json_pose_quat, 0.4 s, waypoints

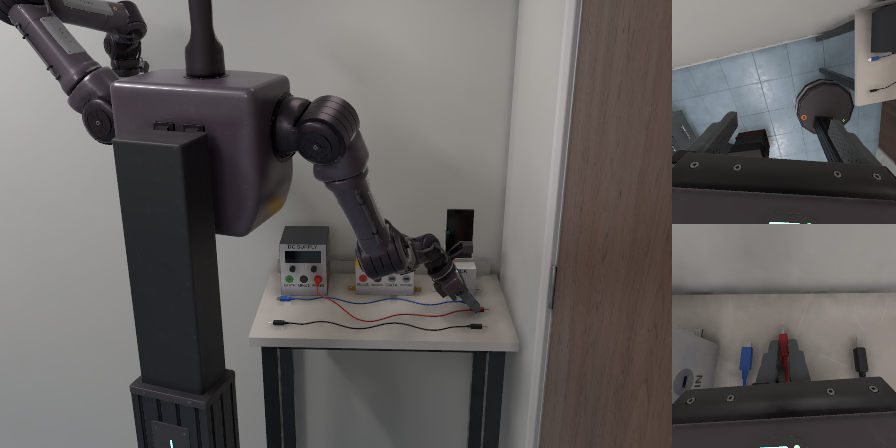R 562 -425 16, 25 -60 -76, -92 -38 0, 10. L 374 414 452, 0 0 -100, 0 -100 0, 110. Base. Camera -1119 -699 874, 87 34 -35, 35 -94 -1
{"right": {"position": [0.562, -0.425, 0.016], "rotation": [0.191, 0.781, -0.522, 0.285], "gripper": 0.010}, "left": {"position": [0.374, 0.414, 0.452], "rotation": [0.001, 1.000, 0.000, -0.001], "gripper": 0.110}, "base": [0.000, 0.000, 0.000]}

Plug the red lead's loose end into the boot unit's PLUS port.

{"right": {"position": [0.557, -0.417, 0.041], "rotation": [0.183, 0.796, -0.498, 0.290], "gripper": 0.000}}
